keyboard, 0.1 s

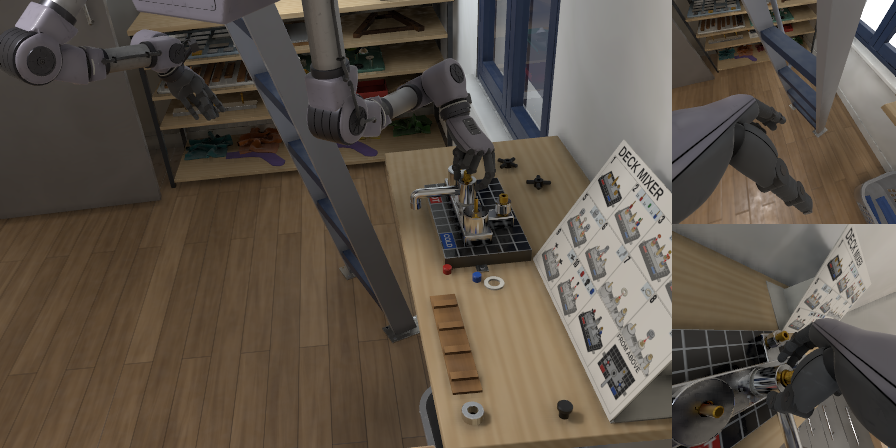R 219 748 1247, -22 97 -14, 68 4 -73, 44, tips 15 17 124, 23 76 125, 5 77 125, -12 41 58, -28 39 53. L -363 649 1503, 48 84 -25, 8 -33 -94, 96, tips 15 12 123, 26 -105 124, 5 -106 125, -16 -106 122, -40 -102 103. Base. Camera 867, -5 56 83, 100 10 0

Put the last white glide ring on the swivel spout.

R> d3 r14 s1 i1 q3 l1 z8 thumb 0 0 1 index 0 -1 1 ring 0 -1 2 little 0 0 2
